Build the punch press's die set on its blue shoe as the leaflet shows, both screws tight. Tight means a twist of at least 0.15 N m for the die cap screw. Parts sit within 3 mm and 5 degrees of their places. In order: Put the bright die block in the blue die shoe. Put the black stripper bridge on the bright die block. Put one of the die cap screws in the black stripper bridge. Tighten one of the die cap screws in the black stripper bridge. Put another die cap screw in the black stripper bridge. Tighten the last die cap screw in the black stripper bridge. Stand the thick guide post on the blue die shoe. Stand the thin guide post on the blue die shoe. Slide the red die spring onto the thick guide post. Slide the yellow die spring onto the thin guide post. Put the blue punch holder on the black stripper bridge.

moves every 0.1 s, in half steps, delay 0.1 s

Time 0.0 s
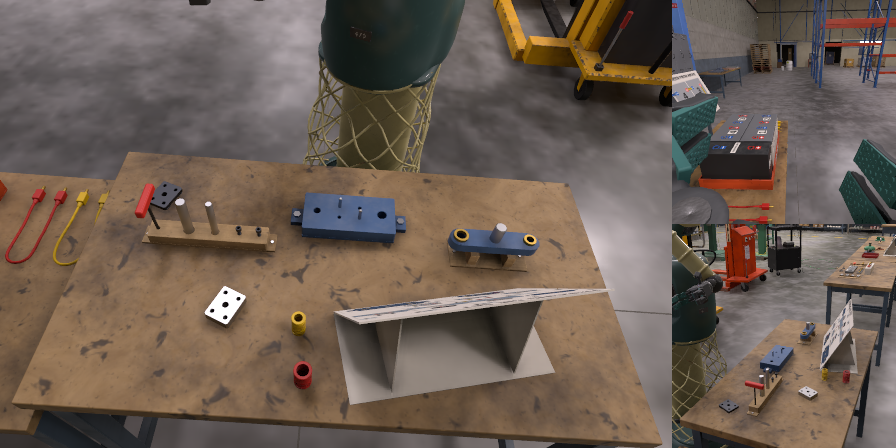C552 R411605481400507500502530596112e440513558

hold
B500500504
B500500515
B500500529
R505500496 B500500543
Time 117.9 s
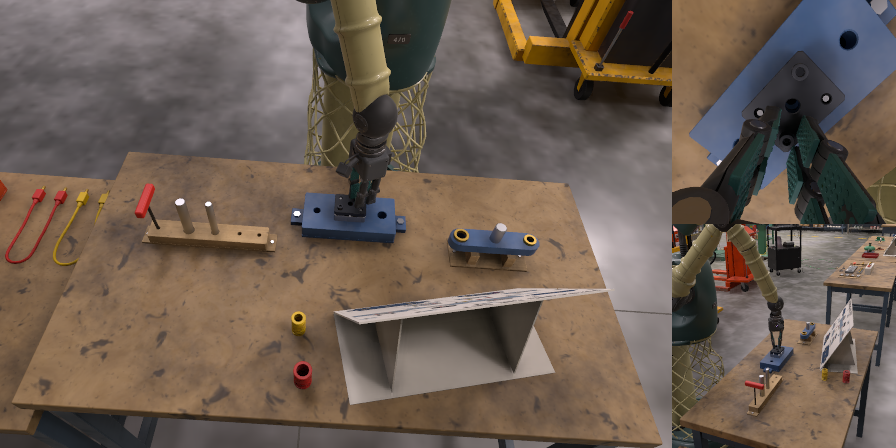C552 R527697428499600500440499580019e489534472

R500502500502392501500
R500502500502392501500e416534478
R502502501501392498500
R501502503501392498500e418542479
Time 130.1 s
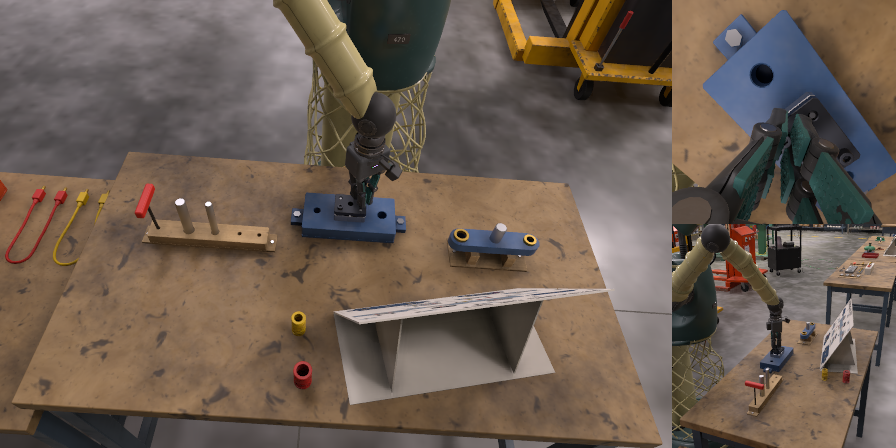C552 R527697429500600500406500465006e460547465

R504504498500604500500
R504504498500604500500e584460518
R504504498499604502500
R504504498499606502500
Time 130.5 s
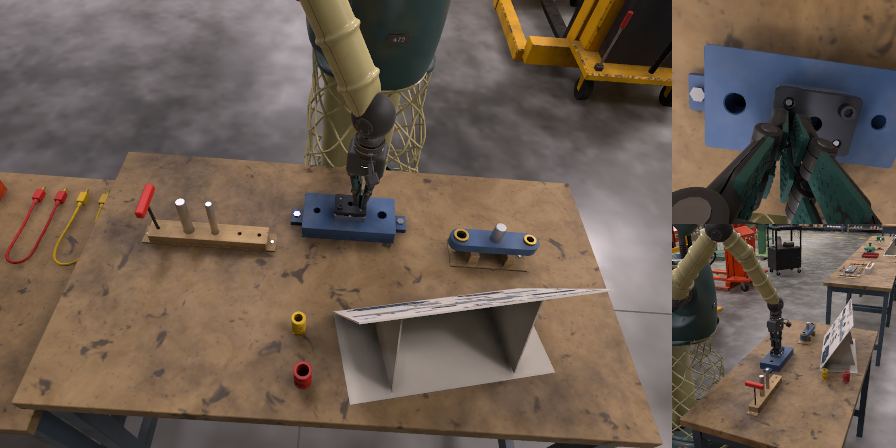C552 R527697429499600501407499538006e476538469

R504504498498598499500
R504504498498562499500
hold
hold
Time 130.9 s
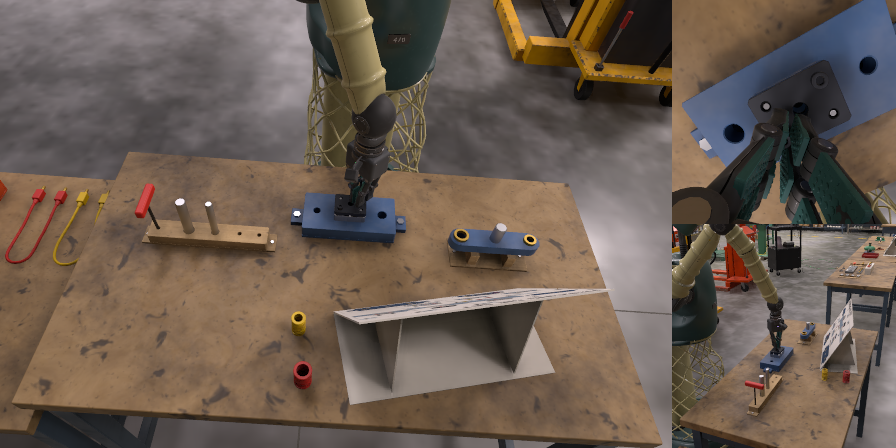C552 R527697429499600501432499574006e485535471

R504504498500508500500
hold
hold
R504504498498506499529
hold
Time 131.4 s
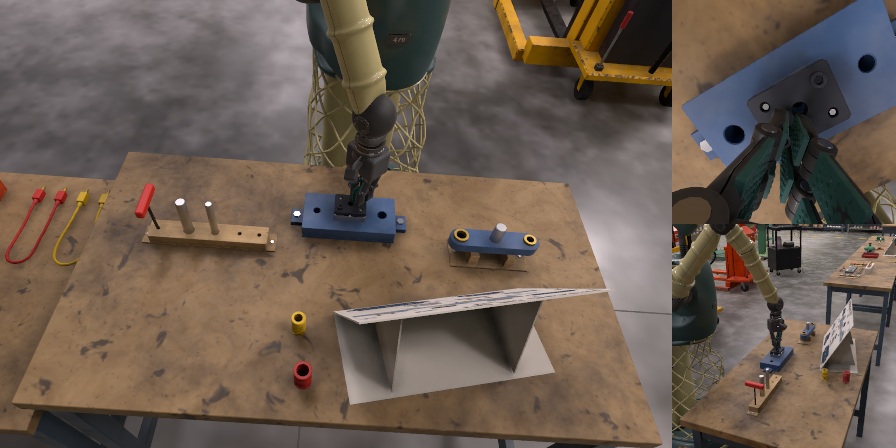C552 R527697429499600501433499574006e486535471

hold
hold
R498504503
R498504503
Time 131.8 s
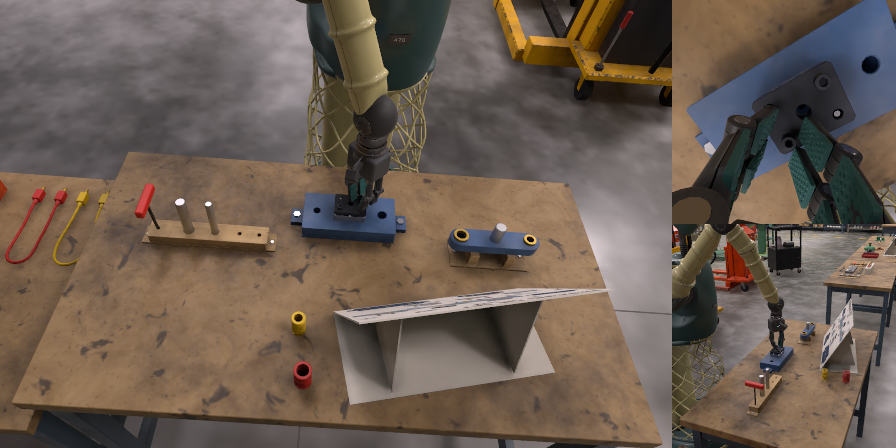C552 R527697428499600500434500575033e486535471

hold
hold
R485476497501498503500
R466450494497496505500
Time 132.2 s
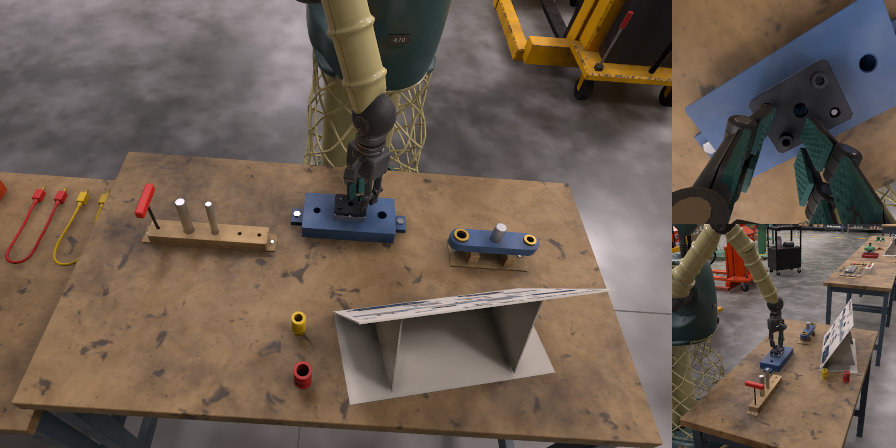C552 R527697428499600500434499575033e484534473

R435440486493488507500
R406448479489482512513
R390458475487480513500e466464552
R387464475487480513500
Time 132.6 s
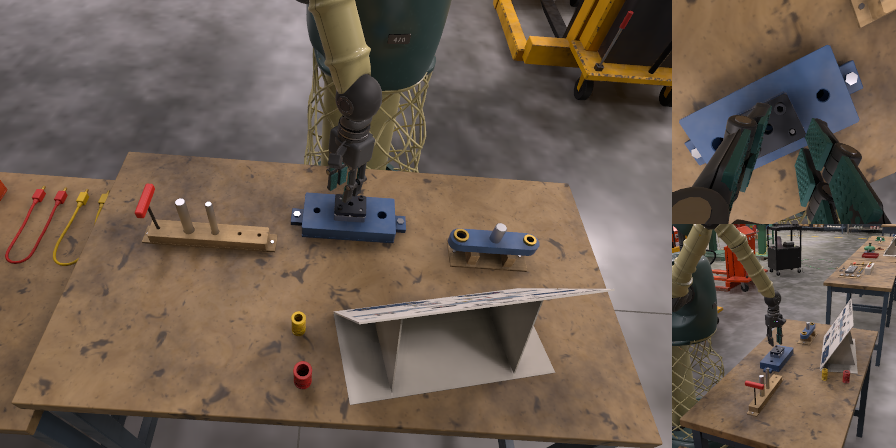C552 R510685425493600493427500568043e475526484

R385466474484478513500
R383470473484478513500
R383474473484478513500
R383478473482478512500
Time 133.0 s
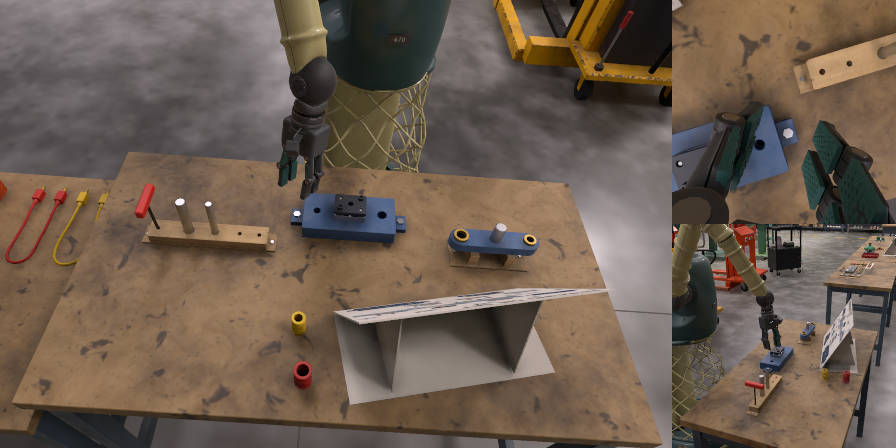C552 R484678419487597480416500555048e466521493

R382478475481478511500e496484531
R382480475481478511500e503486524
R383484473482478509500e518490509
R385488471482480509500
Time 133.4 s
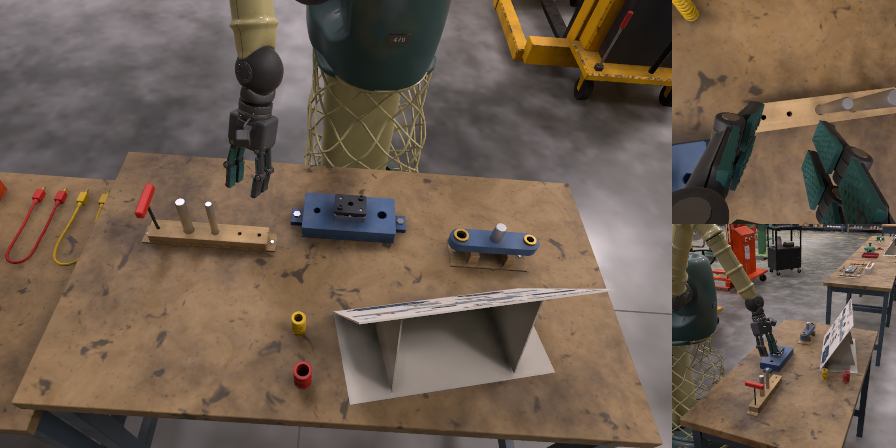C552 R458674414485593465408500540048e462519499

R398494476483482508500e609500459
R421496481487484506500e617514443
R428496481487486506500e615526432
R438510485489490505500e582538430
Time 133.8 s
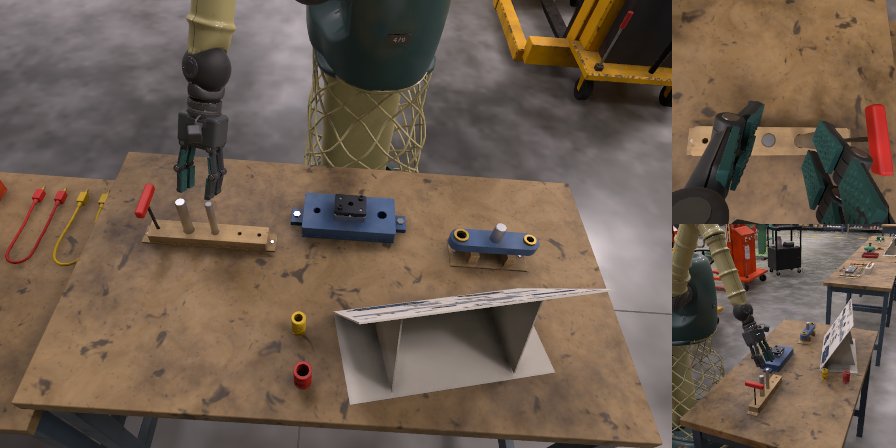C552 R437673409487588453404500527048e481521489

R451522487491492503500e546540437
R474518492
R492504497498498503500
hold
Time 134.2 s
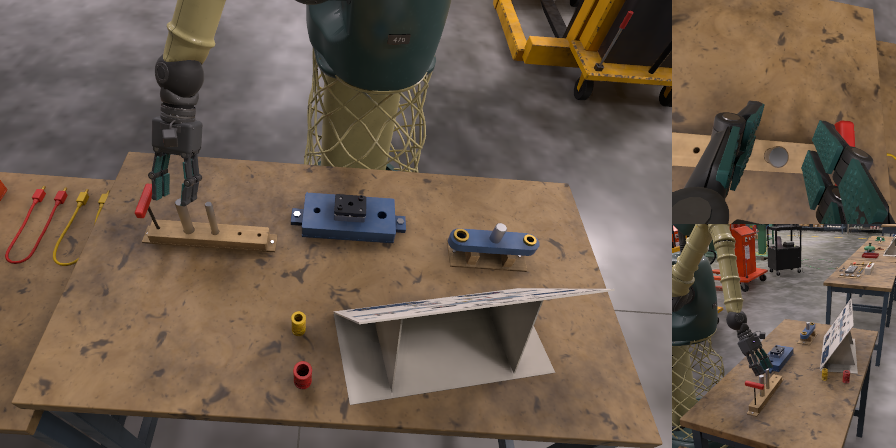C552 R428677407489585448402500521048e486527480

hold
R499526504500500500492
R497552508
R499562504
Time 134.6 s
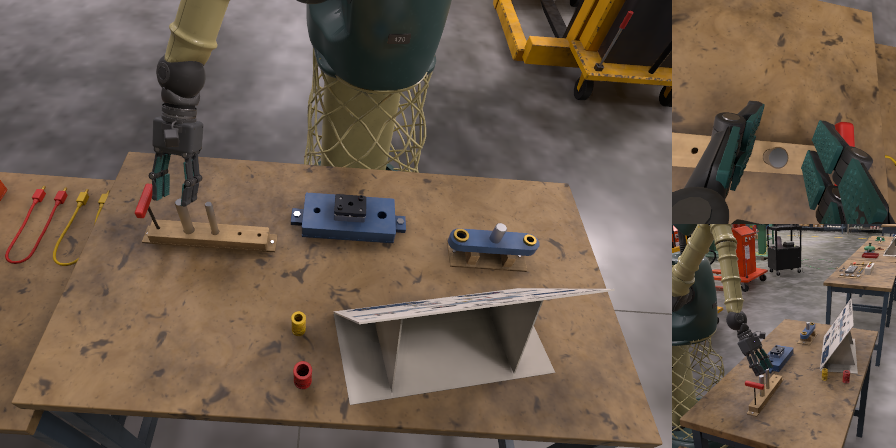C552 R429680408488585448402499521040e489531475

R502560501
R502550504
R501536503
R500520500
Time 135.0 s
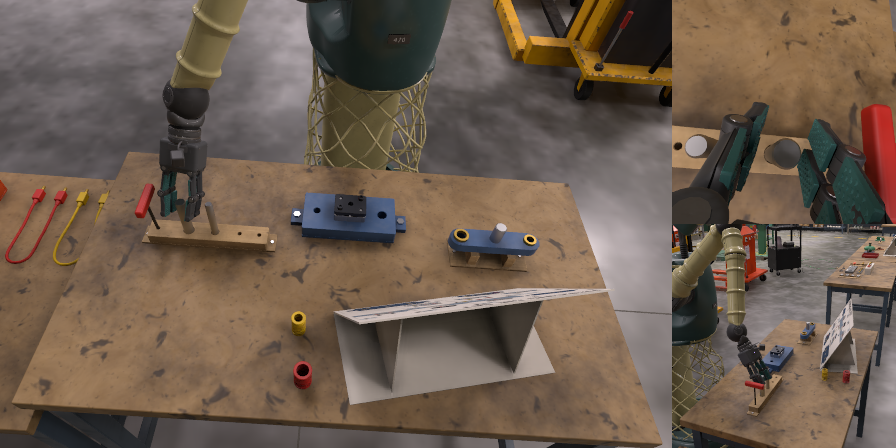C552 R429692408488585448402499521040e493541464

hold
hold
R502498501500500500460
hold
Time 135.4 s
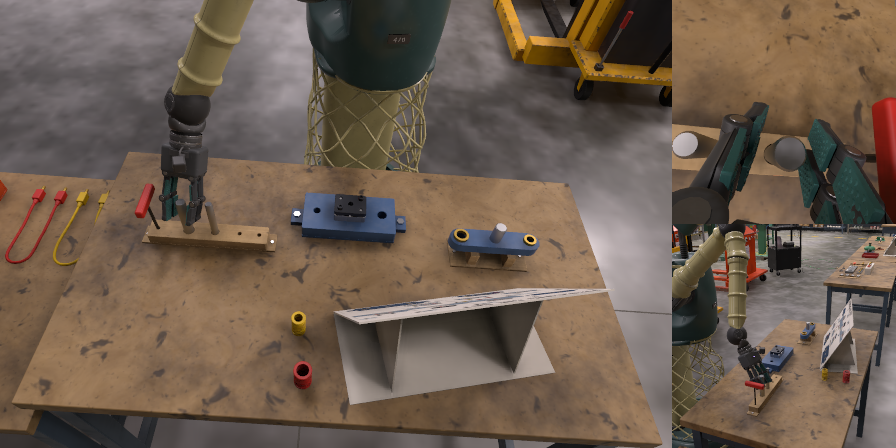C552 R429694408488585448402499521040e493541464

hold
hold
hold
hold
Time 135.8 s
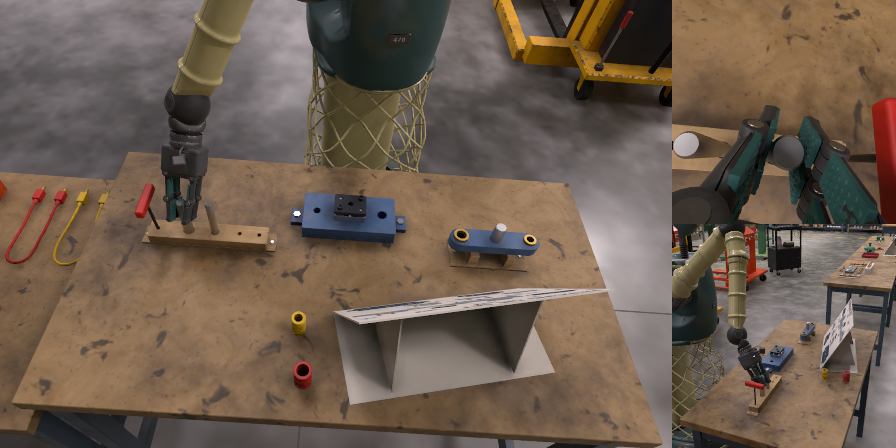C552 R429694408488585448402499521021e493541464

Re485494504
Re455482518
Re434476528
Re427476531
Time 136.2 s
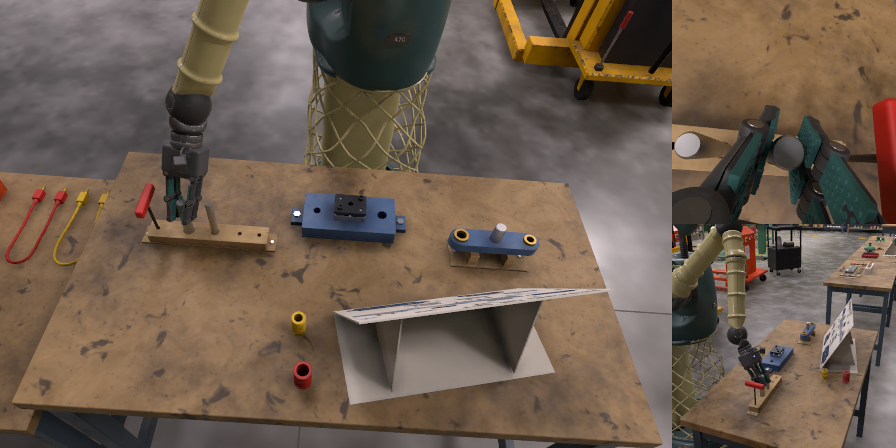C552 R429694408488585448402499521021e485539467

Re430480530
Re435484529
R499498502e439488527
Re440488525
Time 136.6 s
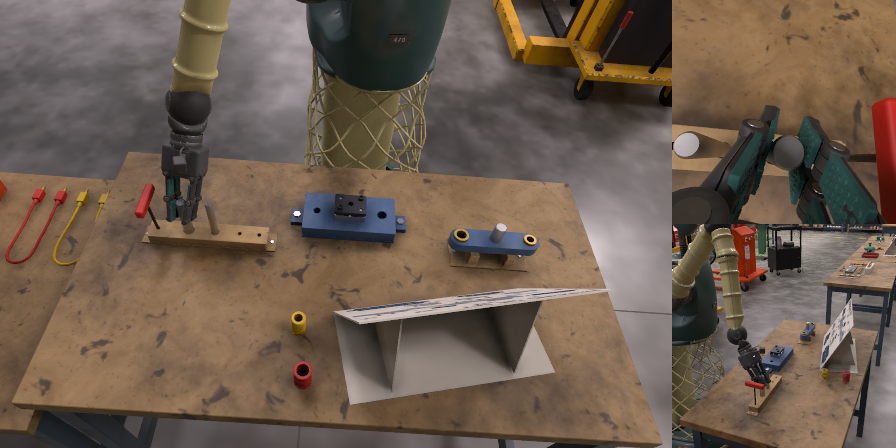C552 R429694408488585448402499521021e472535473

Re446492524
R499498502e452494521
Re458496520
R500498500e461496520
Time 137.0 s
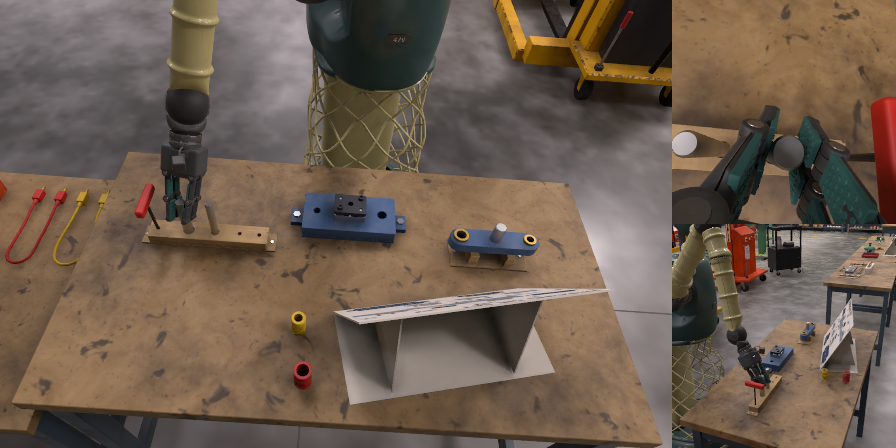C552 R429694408488585448402499521021e462534477

R502480501e481486526
R501452503e505468537
R505422503e517452557
R512398503e512442580
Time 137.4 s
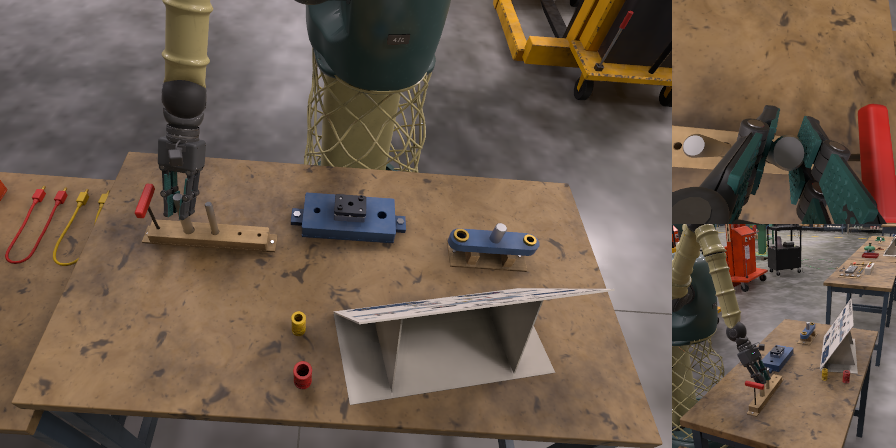C552 R429685408489585448402500521021e460528486

R527388503500498500500
R543386504500494500500
R562396505500490500500
R580406505500488500500
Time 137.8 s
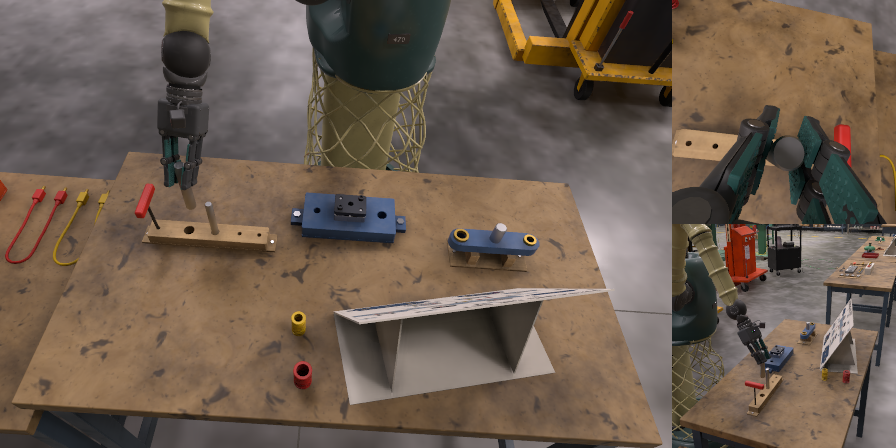C552 R438662409491585448401499517021e459515509

R598422507500488500500
R609440510498486499500
R615458511498484499500
R620470510500484500500
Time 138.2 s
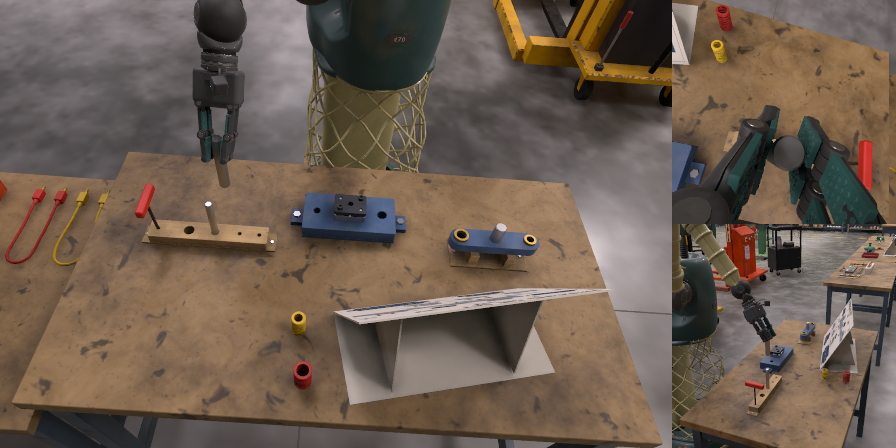C552 R460648411496585447400499507021e465509521

R623482510501484498500
R626492509501482498500
R628504510500482500500
R627512512500482500500
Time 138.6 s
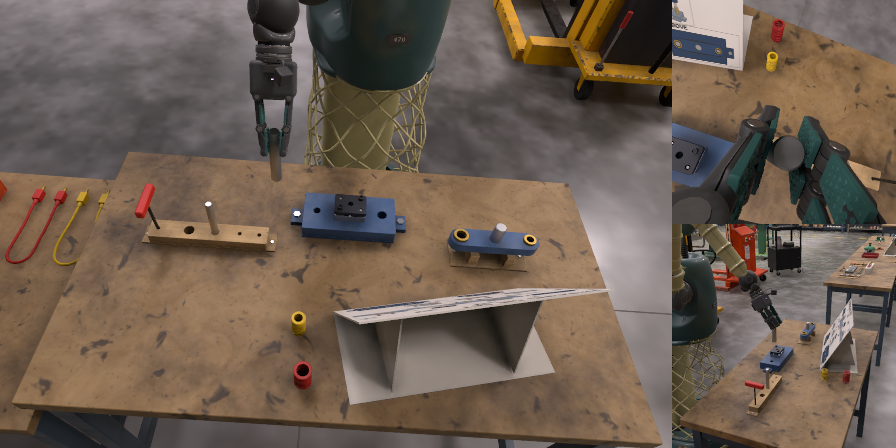C552 R487647412502585447400499494021e477507522

R627518512499482497500
R622524511499484497500
R618534511501484498500
R620540510500482500500
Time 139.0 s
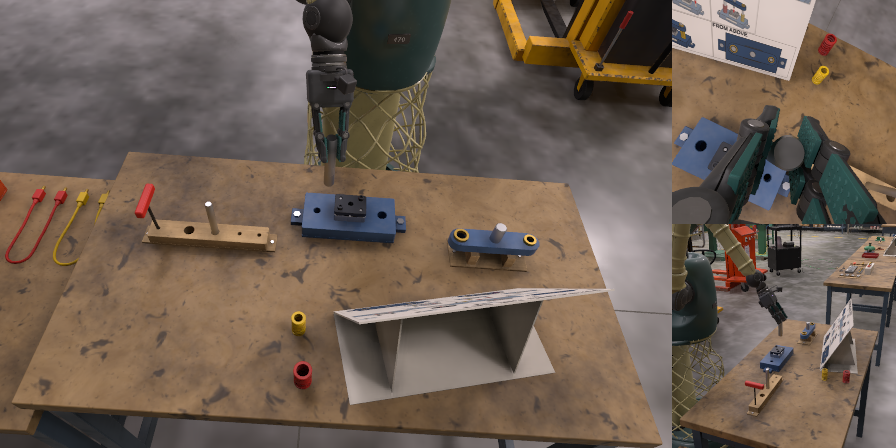C552 R517653414509585448402499481021e496507517

R618550511500484500500e598522464
R612556512501484498500e596528460
R603568511501484498500e604538456
R592580510501488498500e610546453
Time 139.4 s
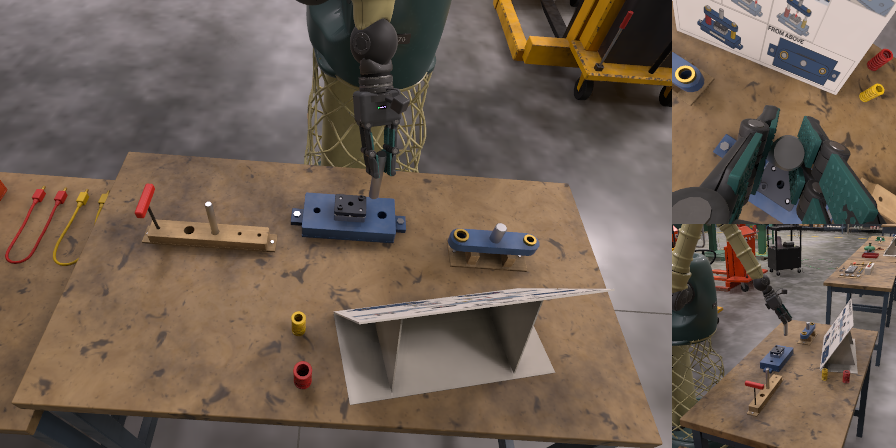C552 R537664416515585449404499471021e519513508

R567576508500492500500e595548458
R537562505500494500500e568542463
R514538504e532526473
R503514502e508510488
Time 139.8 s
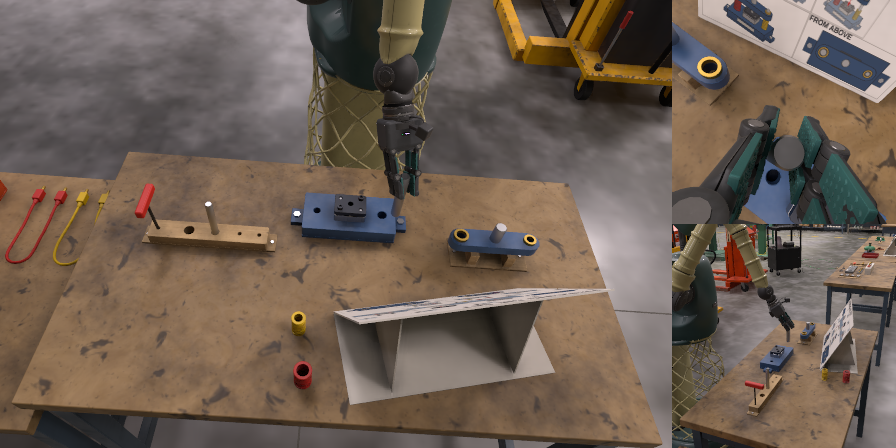C552 R547678417517585450406499467021e535522501

Re499502497
hold
hold
Re494500498
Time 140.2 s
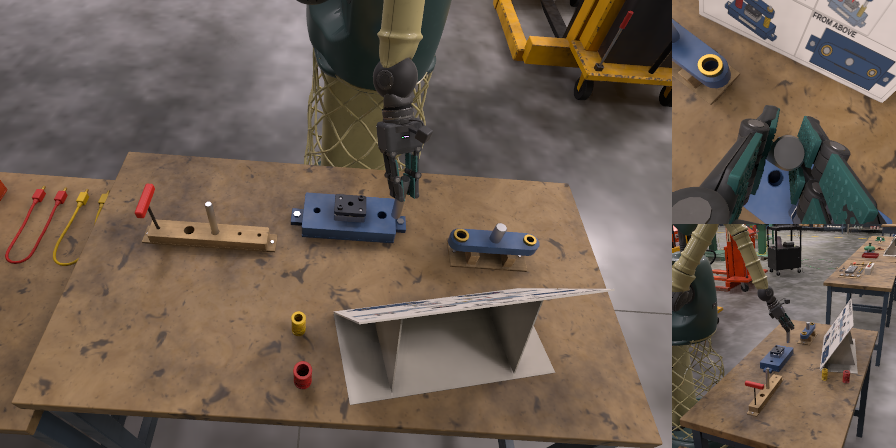C552 R547678417517585450406500467021e535522500

Re484498494
Re480498494
R491502506
R477510521
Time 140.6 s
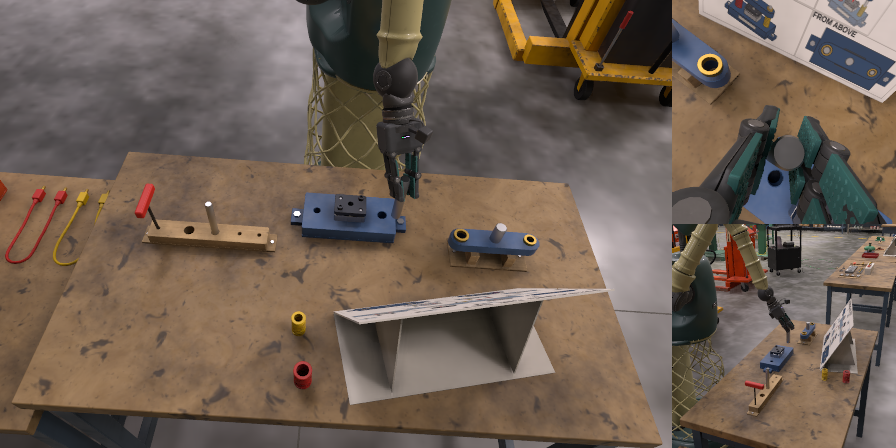C552 R546679417517585450406500467021e532522499

R471518529
R474524528
R482526519e507512483
R492524509e500512478
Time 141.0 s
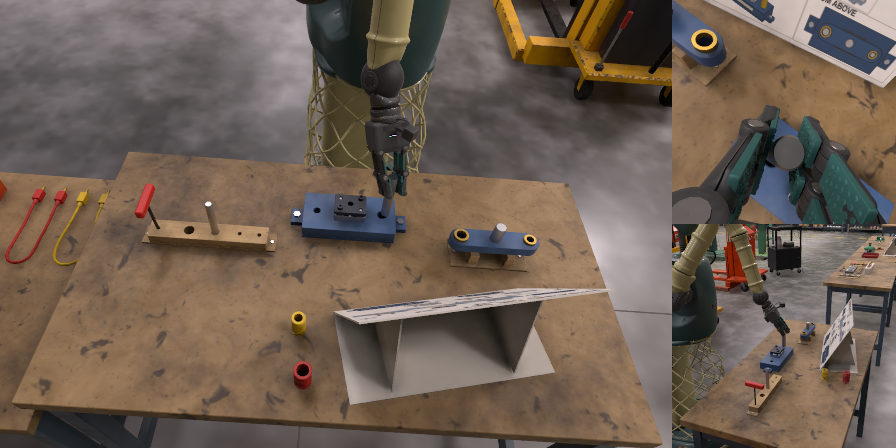C552 R541684423517585450406500467021e534523497

R499522502e500514478
R499526502e499518473
R502530501e501520469
R500530500e504522472
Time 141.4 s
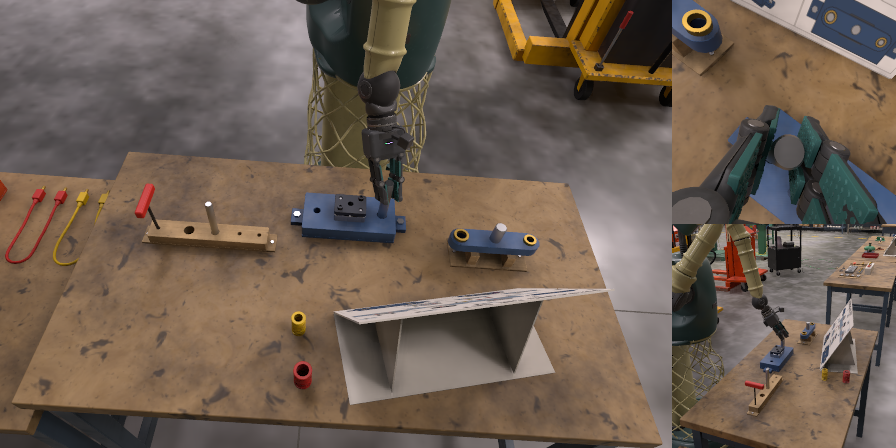C552 R541690423517585450406500467021e534527491

R500522500e509518479
R502508501e504508491
Re506504499
hold
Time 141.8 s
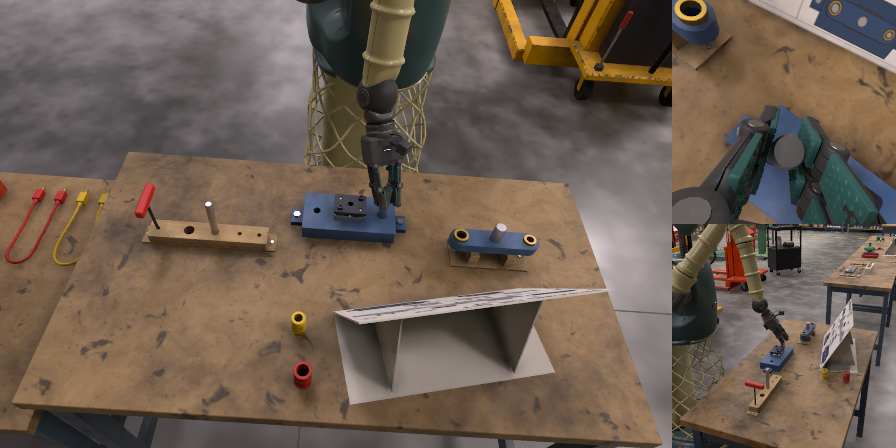C552 R541693423517585450406499467021e535529488

hold
R500504500500500500517
hold
hold
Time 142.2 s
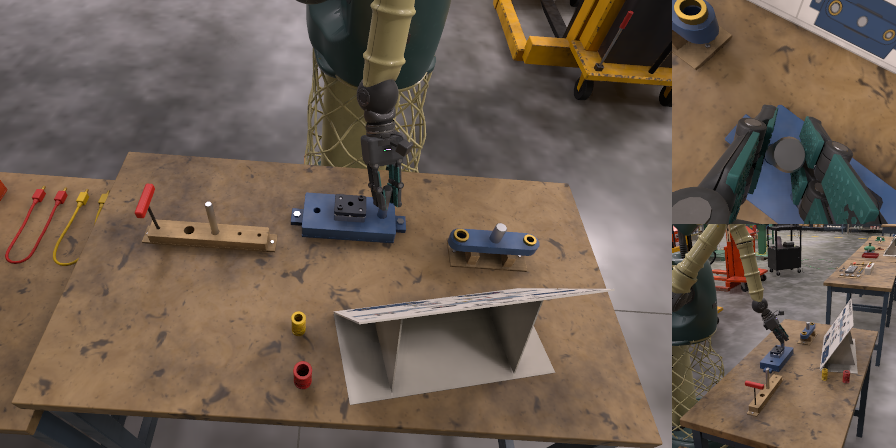C552 R541694423517585450406499467039e536530488

hold
hold
hold
hold
R500468500
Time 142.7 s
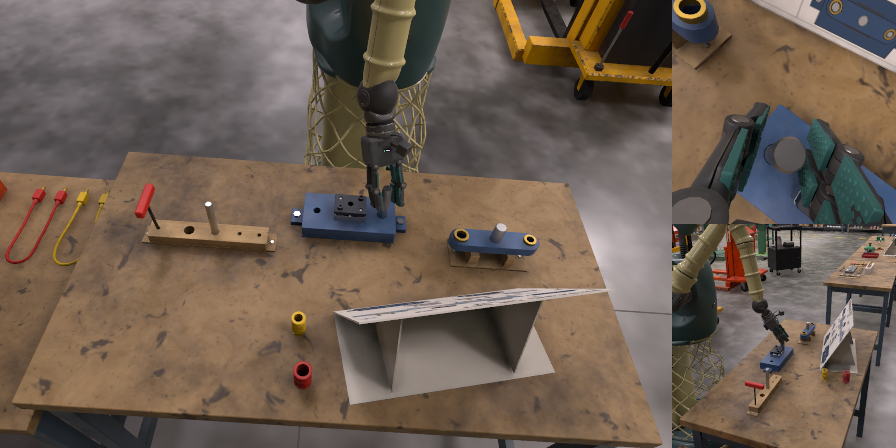C552 R541694423517585450406499467038e536530488

R499434502e474454557
R489414502500502500500e470444574
R473412497500504500500e458446571
R438432485500510500500e449460548
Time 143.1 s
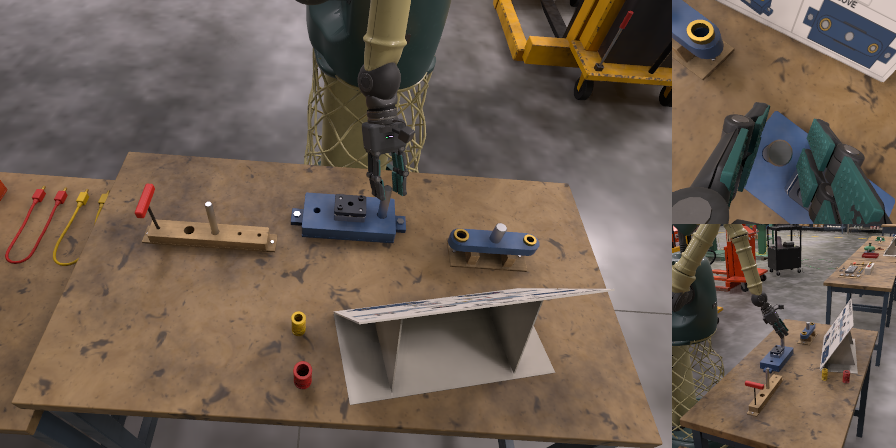C552 R539679423516585449405499468038e529519503

R401460480500516500510e439474520
R385476479501518498500e431484500
R385482479502520501500e444490494
R385488479502520501500e449494490
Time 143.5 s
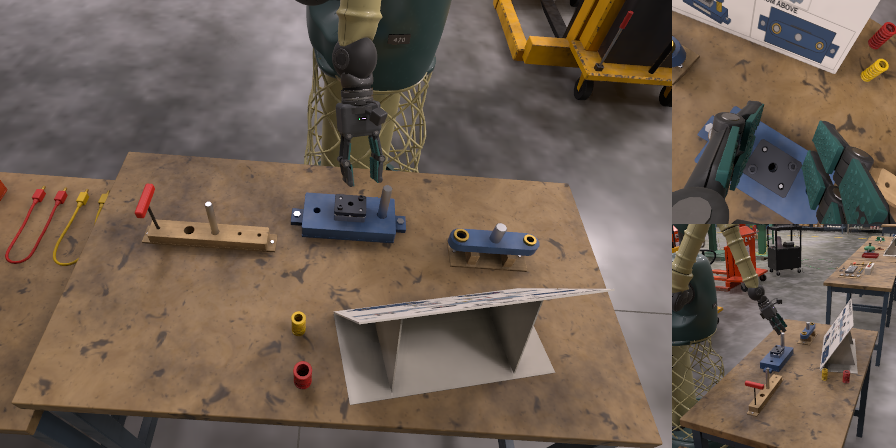C552 R517670419511585448402500479048e514514504

R385490479500520500500e444498487
R380494478499520502500e441500485
R380498478499520502500
R382500479499520502500
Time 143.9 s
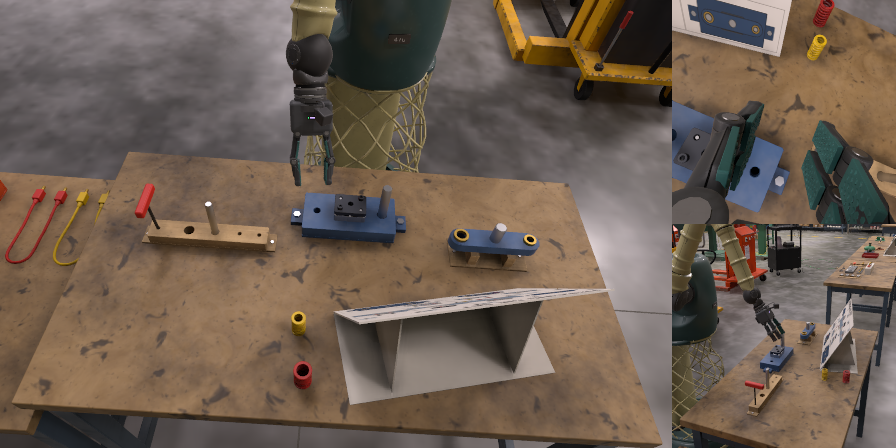C552 R491669414504585448400500494048e499514501

R385502479501520503500
R385504479501520503500
R385508479499520502500
R388516481499520502500
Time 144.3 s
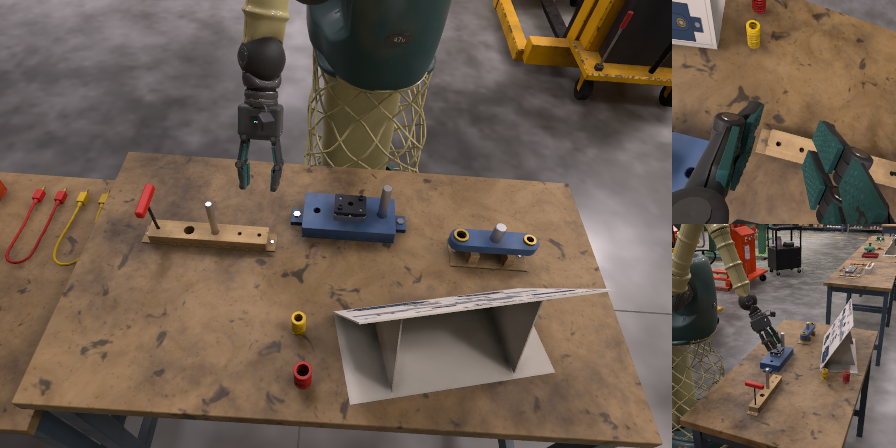C552 R465669410496585448400500508048e484516497

R395522481499518502500
R422528484499514502500e469526463
R451532491502510501500e488524463
R477518495e508516474
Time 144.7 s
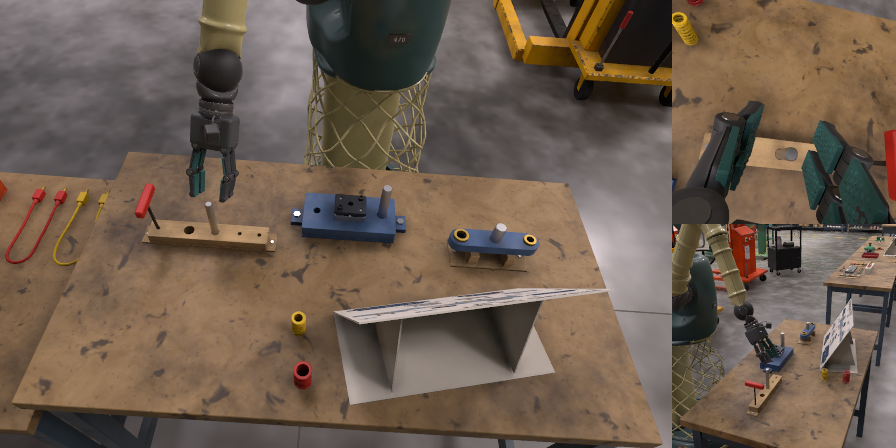C552 R445675407490585449402500520048e475521490

R497506498499502502500e511506488
R502498501e509500497
hold
hold
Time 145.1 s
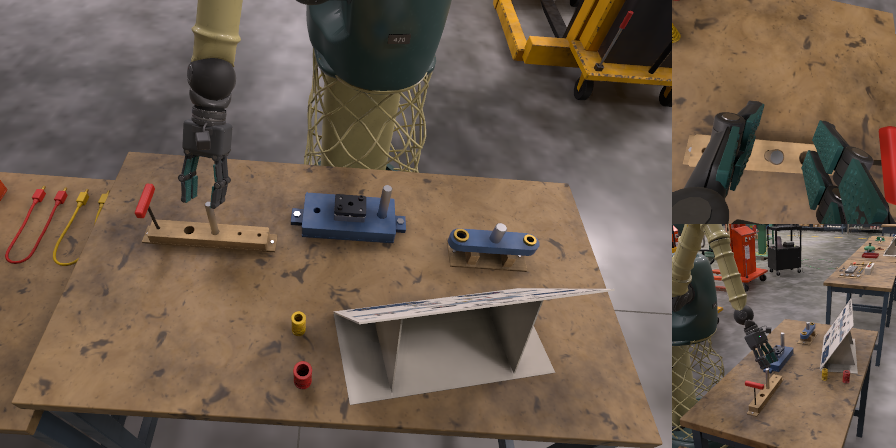C552 R444676407488585449402499521048e476522489

hold
R502524504500500500486
R503548507
R502562504
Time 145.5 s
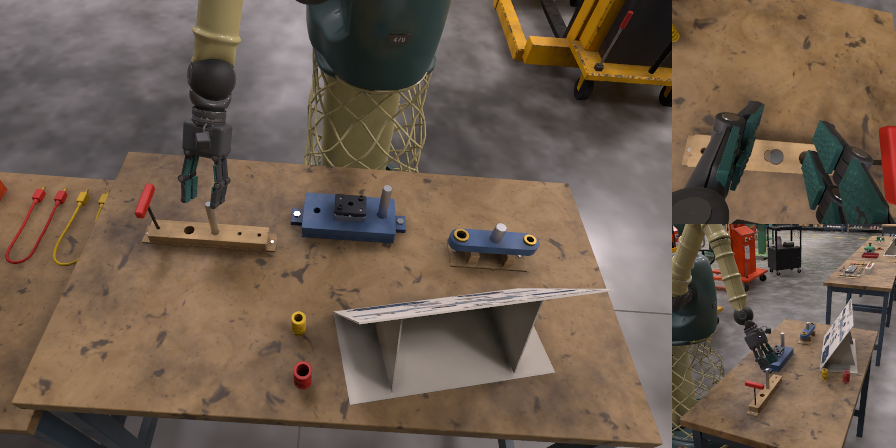C552 R444680407488585449402500521035e480525483

R502560501
R501550503
R501536503
R502518501
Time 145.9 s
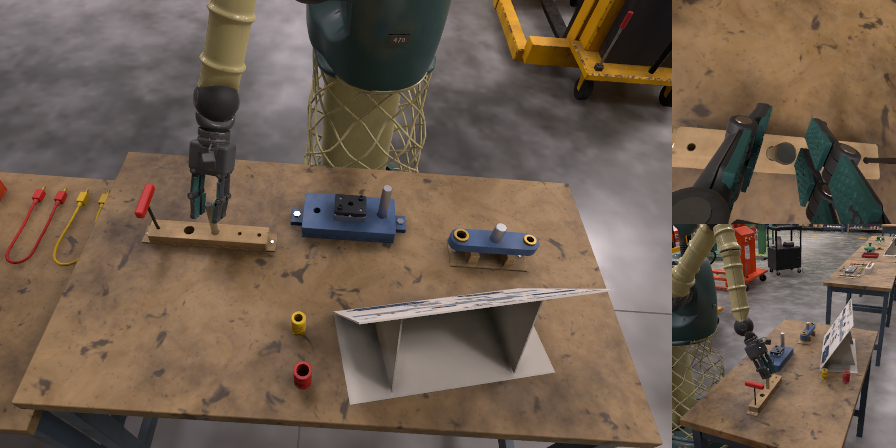C552 R444692408488585449402500521034e485533472

hold
R500500500
R500500500500498500466
hold
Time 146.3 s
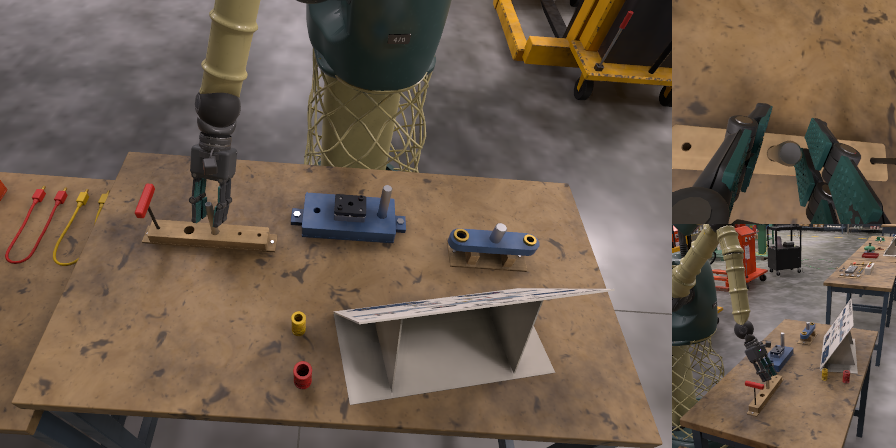C552 R444694407488585449402499521034e485534472

hold
hold
hold
hold
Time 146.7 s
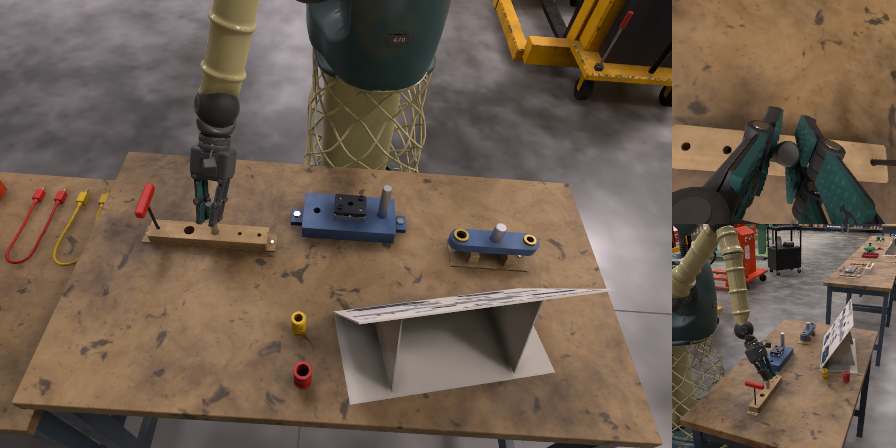C552 R444694407489585449402500521015e485534471

hold
hold
R499498502
hold
hold
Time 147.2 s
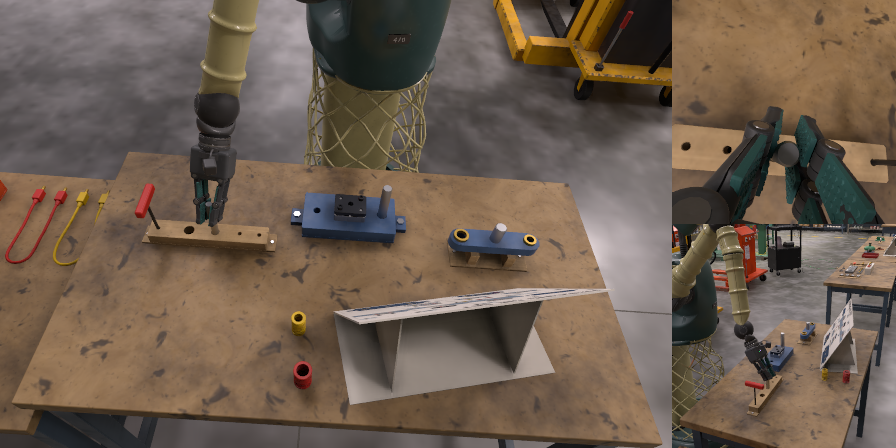C552 R444694407489585449402500521015e484534472

hold
R502472501
R506448502
R532438509500498500500
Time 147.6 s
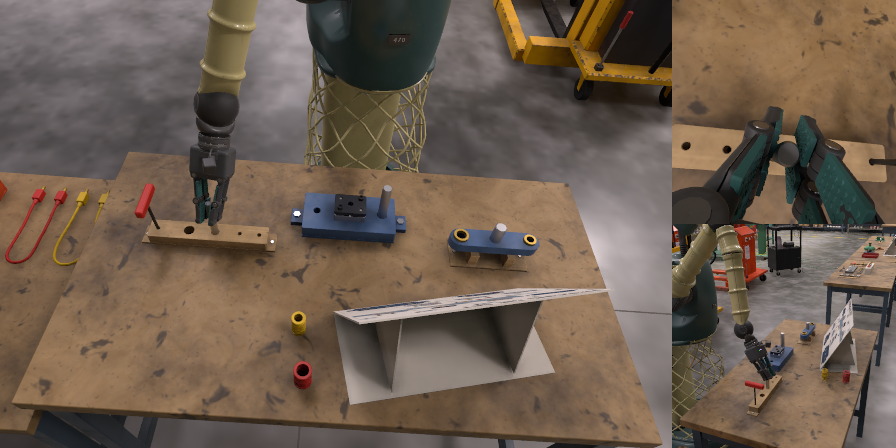C552 R444689407489585449402500521015e483530477

R563440513500492500500
R590450512500488500500
R607462516500486500500e553468547
R609472520500486500500e560474540
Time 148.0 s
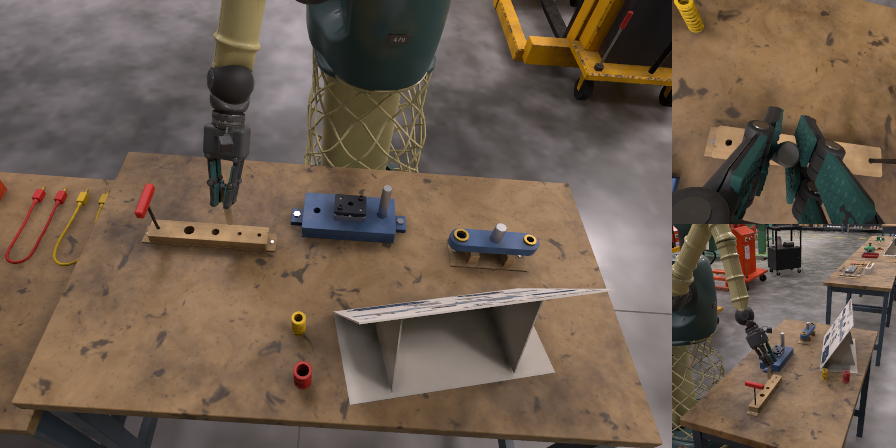C552 R459679410492585448401499514015e493521488

R611478521500486500500e562480536
R615486519501486498500e562486534
R616490517501484498500e561490531
R615496519501484498500e564496526
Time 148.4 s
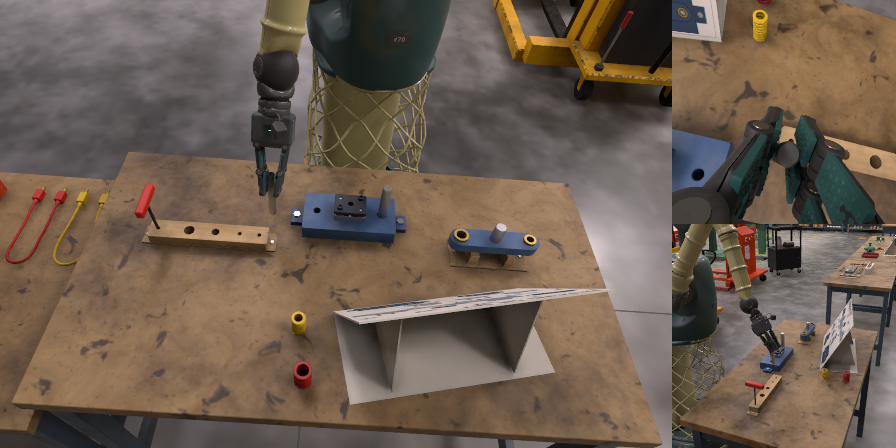C552 R484675414497585448400499504015e509518495

R606504517501486498500e564502519
R582516514500488500500e555512503
R552524508500492500500
R525516502
